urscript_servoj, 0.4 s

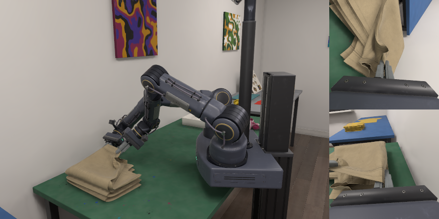R joints -15 90 -65 67 -57 -83 -129, 667 -113 874, 42 78 -47, 88 -47 0, 4. L joints -28 72 13 89 77 -66 -136, 558 -38 909, 70 30 -65, 59 26 76, 3. Torso joints 587. Base. Camera 210 1107 1416, 10 -97 -24, -100 -10 -2
servoj([-0.2583, 1.5654, -1.1329, 1.1712, -0.9901, -1.4522, -2.2571]) # right
rq_move(246) # right
servoj([-0.4839, 1.2578, 0.2328, 1.5541, 1.3407, -1.1510, -2.3770]) # left
rq_move(247) # left
set_torso([0.587])
set_base([0.000, 0.000, 0.0000])

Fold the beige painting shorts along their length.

servoj([-0.2384, 1.5760, -1.1192, 1.1512, -0.9784, -1.4581, -2.2638]) # right
rq_move(242) # right
servoj([-0.4677, 1.3433, 0.2606, 1.4351, 1.4120, -1.2509, -2.3538]) # left
rq_move(242) # left
